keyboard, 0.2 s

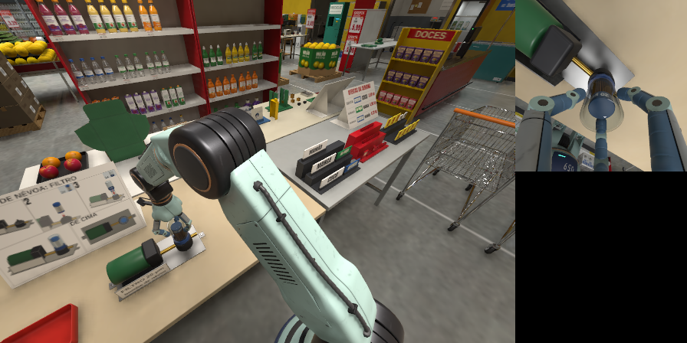R -291 592 388, 0 100 0, 66 0 75, 53, tips 0 -34 147, 30 18 147, -30 17 147. Base. Camera 718, 0 65 76, 100 0 0

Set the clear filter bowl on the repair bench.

> x17 thumb 0 4 0 index 0 1 1 middle 3 -2 0
